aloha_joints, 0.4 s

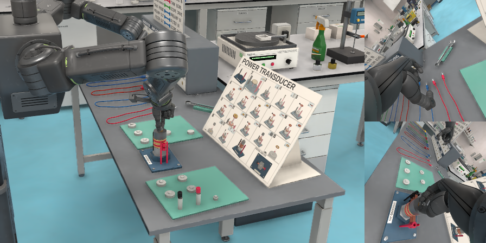R joints 108 35 -131 123 55 -24 45, 421 -34 122, 1 2 -100, 45 89 2, 8, tips 13 28 104, 20 47 105, 5 50 105, -8 36 47, -18 34 43. L joints 111 69 -122 115 55 -64 77, 523 340 182, 0 -1 -100, -93 -36 1, 32, tips 12 -9 91, 13 -70 91, 6 -37 62, -8 -34 55, -18 -33 50. Torso joints 784. Base. Camera 9 -1325 753, 32 85 -41, 94 -35 2
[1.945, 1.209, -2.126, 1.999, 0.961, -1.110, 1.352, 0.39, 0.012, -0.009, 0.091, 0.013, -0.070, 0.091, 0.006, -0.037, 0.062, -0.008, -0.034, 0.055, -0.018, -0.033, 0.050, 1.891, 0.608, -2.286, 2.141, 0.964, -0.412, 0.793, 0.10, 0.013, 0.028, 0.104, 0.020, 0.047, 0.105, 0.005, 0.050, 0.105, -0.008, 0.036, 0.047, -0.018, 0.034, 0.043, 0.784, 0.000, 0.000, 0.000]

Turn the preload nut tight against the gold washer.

[1.952, 1.209, -2.123, 1.997, 0.970, -1.115, 1.345, 0.40, 0.012, -0.009, 0.091, 0.013, -0.070, 0.091, 0.006, -0.037, 0.062, -0.008, -0.034, 0.055, -0.018, -0.033, 0.050, 1.645, 0.541, -1.996, 2.269, 0.664, -1.262, 1.725, 0.00, 0.014, 0.040, 0.100, 0.019, 0.042, 0.103, 0.005, 0.042, 0.101, -0.008, 0.035, 0.047, -0.018, 0.034, 0.043, 0.781, 0.000, 0.000, 0.000]
